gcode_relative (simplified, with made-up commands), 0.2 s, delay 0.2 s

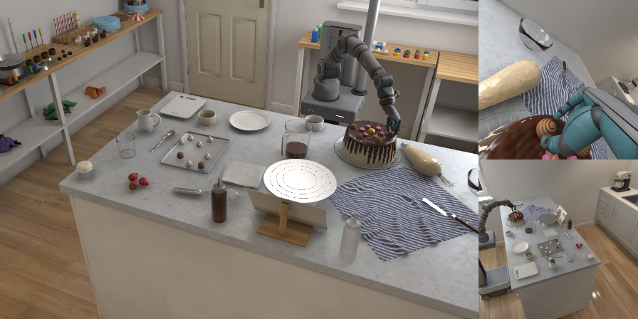R 499 388 142, 0 0 -100, 75 66 0, 18, tips 12 18 104, 13 60 106, 6 38 54. Base. Camera 2321 446 1162, -76 -32 -57, -39 92 1

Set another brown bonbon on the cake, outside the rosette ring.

G91 G1 X9.7 Y-38.9 Z17.5 A0.0 B0.2 C-3.1 S20.7
M100 (middle) -0.5 -0.1 2.3
